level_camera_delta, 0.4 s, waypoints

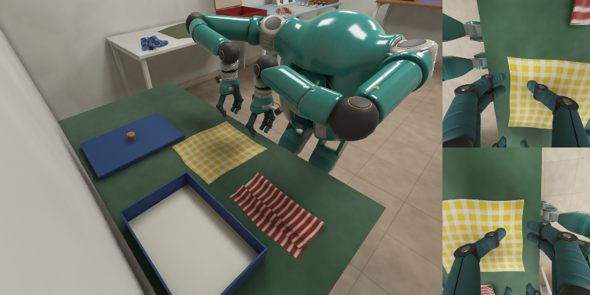R 23 494 792, 0 100 -1, 78 0 63, 34, tips 0 -26 145, 12 26 147, -12 25 146. L 129 494 657, 0 100 0, -79 0 -61, 35, tips 0 27 146, 12 -26 147, -12 -26 147. Base. Camera 1375, -1 66 75, 100 2 0

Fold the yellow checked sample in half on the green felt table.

R496502509500502500501t500500500i500500500m500500500 L498502506500500500501t500500500i500500500m500500500 B500500500
